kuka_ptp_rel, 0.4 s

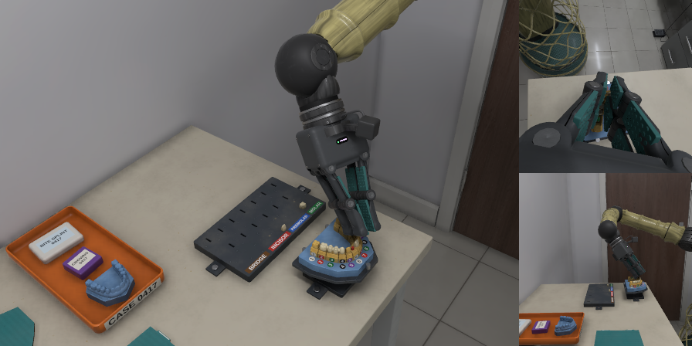R joints 128 57 53 114 -35 -69 -82, 594 -186 99, -30 54 -79, 87 50 1, 8. Torso joints 443. Base. Camera 687 355 635, 6 -77 -63, -100 -3 -6

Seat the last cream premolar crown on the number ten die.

PTP_REL {A1 -0.11, A2 0.04, A3 -0.10, A4 0.06, A5 -0.11, A6 0.13, A7 -0.08}
GRIP(7.1)
